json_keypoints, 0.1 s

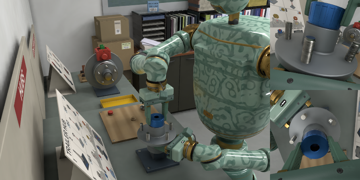R 445 56 167, 1 1 -100, 100 -5 1, 53. L 443 60 86, 45 -89 -3, -89 -45 0, 65. Base. Camera 862 765 664, -39 -82 -42, -90 44 -4
{"right": {"points": [443.6, 55.6, 287.2, 408.0, 58.2, 167.0, 481.0, 54.6, 167.5]}, "left": {"points": [390.0, 167.5, 89.7, 405.6, 41.2, 85.7, 481.4, 79.0, 85.7]}, "base": [0.0, 0.0, 0.000]}

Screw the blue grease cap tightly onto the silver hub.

{"right": {"points": [443.8, 54.8, 286.8, 413.3, 57.6, 166.6, 476.2, 53.4, 167.0]}, "left": {"points": [390.4, 167.3, 89.7, 410.3, 43.2, 85.0, 477.6, 76.9, 84.8]}}
